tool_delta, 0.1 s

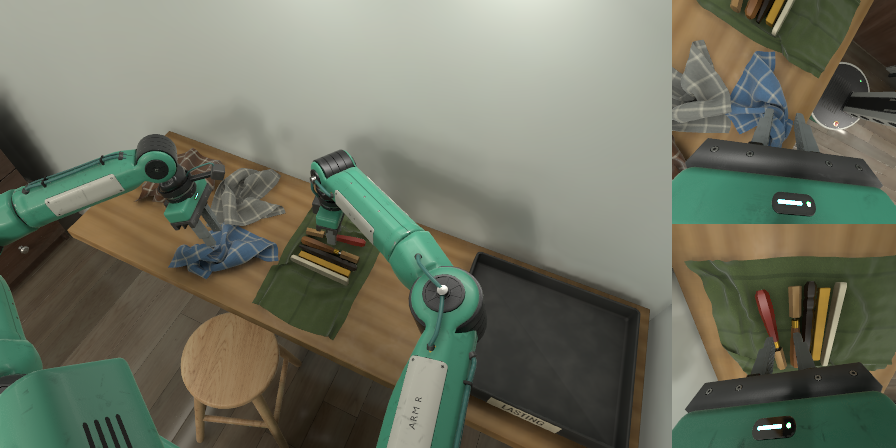R -2 874 621, 0 100 -1, -29 -1 -96, 28. L -263 806 573, 32 94 -15, -13 -11 -99, 31. Base. Camera 927, 0 80 60, 100 0 0

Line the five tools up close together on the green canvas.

R503485505501500496500 L500500500 B500500500
